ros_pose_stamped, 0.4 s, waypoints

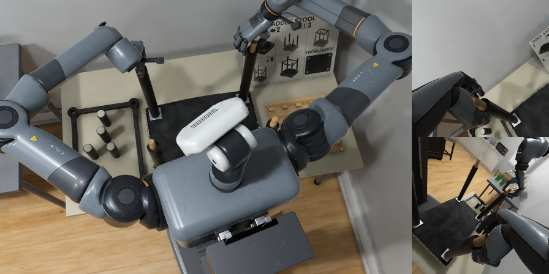R 484 -291 492, -1 -10 -99, 2 99 -10, 38, tips 13 20 123, 26 73 125, 6 75 125, -14 68 121. L 551 70 491, -8 1 -100, -97 22 8, 38, tips 16 -19 123, 26 -74 125, 6 -75 125, -14 -68 121. Base. Camera -111 105 1550, 32 -12 -94, -37 -93 0
right_pose: {position: {x: 0.4843, y: -0.2907, z: 0.4920}, orientation: {x: -0.013, y: -0.999, z: 0.052, w: 0.006}}
right_gripper: {position: 0.0381}
right_thumb: {thumb_x: 0.0134, thumb_y: 0.0196, thumb_z: 0.1235}
right_index: {index_x: 0.0259, index_y: 0.0733, index_z: 0.1246}
right_middle: {middle_x: 0.0056, middle_y: 0.0751, middle_z: 0.1249}
right_ring: {ring_x: -0.0145, ring_y: 0.0684, ring_z: 0.1214}
left_pose: {position: {x: 0.5508, y: 0.0700, z: 0.4907}, orientation: {x: 0.624, y: -0.781, z: -0.030, w: 0.027}}
left_gripper: {position: 0.0385}
left_thumb: {thumb_x: 0.0162, thumb_y: -0.0193, thumb_z: 0.1235}
left_index: {index_x: 0.0260, index_y: -0.0737, index_z: 0.1248}
left_middle: {middle_x: 0.0056, middle_y: -0.0747, middle_z: 0.1252}
left_ring: {ring_x: -0.0145, ring_y: -0.0682, ring_z: 0.1209}
base: {forward: 0.0000, left: 0.0000, turn_left: 0.000}

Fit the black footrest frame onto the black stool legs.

right_pose: {position: {x: 0.4803, y: -0.2751, z: 0.5866}, orientation: {x: -0.005, y: -0.982, z: 0.054, w: -0.181}}
right_gripper: {position: 0.0438}
right_thumb: {thumb_x: 0.0172, thumb_y: 0.0200, thumb_z: 0.1235}
right_index: {index_x: 0.0267, index_y: 0.0769, index_z: 0.1246}
right_middle: {middle_x: 0.0056, middle_y: 0.0775, middle_z: 0.1249}
right_ring: {ring_x: -0.0152, ring_y: 0.0744, ring_z: 0.1214}
left_pose: {position: {x: 0.5449, y: 0.1294, z: 0.5256}, orientation: {x: 0.638, y: -0.765, z: -0.037, w: 0.080}}
left_gripper: {position: 0.0531}
left_thumb: {thumb_x: 0.0162, thumb_y: -0.0116, thumb_z: 0.1235}
left_index: {index_x: 0.0268, index_y: -0.0813, index_z: 0.1248}
left_middle: {middle_x: 0.0056, middle_y: -0.0816, middle_z: 0.1243}
left_ring: {ring_x: -0.0158, ring_y: -0.0812, ring_z: 0.1210}
base: {forward: -0.0002, left: 0.0000, turn_left: 0.000}
